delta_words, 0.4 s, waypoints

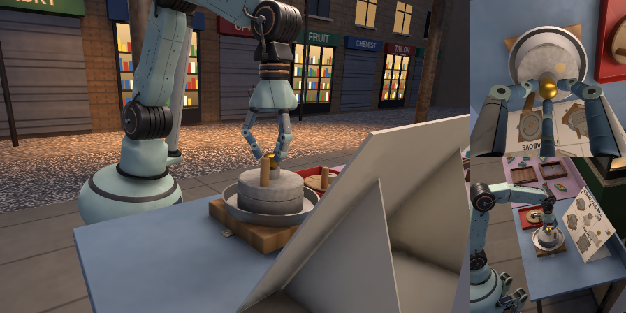R 78 140 595, 0 100 0, 99 0 -10, 36, tips 0 -26 147, 22 13 147, -23 13 147. Base. Camera 1118, 0 24 97, 100 -1 0

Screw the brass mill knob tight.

R right 0 ccw 55 close 1t500501500i499500500m500501500 B500500500
